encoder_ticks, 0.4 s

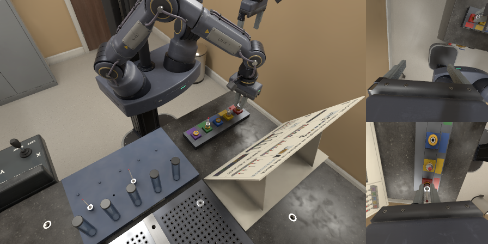R joints -44 56 -11 75 -8 61 126, 470 99 64, 0 0 -100, -100 -8 0, 15. L joints -13 -10 -11 109 -22 82 5, 311 302 239, 0 0 -100, 0 -100 0, 110. Torso joints 496. Base. Camera 762 -464 664, -48 43 -77, 67 74 0
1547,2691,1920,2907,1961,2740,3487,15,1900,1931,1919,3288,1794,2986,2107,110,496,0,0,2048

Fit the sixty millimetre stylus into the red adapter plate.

1505,2701,1848,2906,2031,2738,3736,30,1900,1932,1919,3288,1794,2986,2107,110,495,0,0,2048
